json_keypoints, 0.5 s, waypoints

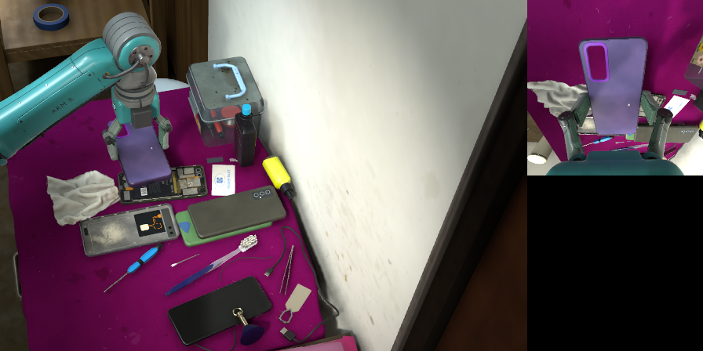R 913 126 56, -2 -3 -100, 100 7 -2, 79. Camera 792 -790 1044, 24 61 -75, 95 -30 7
{"arm": {"points": [915.3, 130.5, 175.8, 863.1, 122.9, 57.2, 962.1, 130.1, 54.7]}}

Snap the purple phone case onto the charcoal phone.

{"arm": {"points": [940.6, 68.8, 183.2, 901.5, 90.4, 63.6, 975.5, 44.7, 62.8]}}
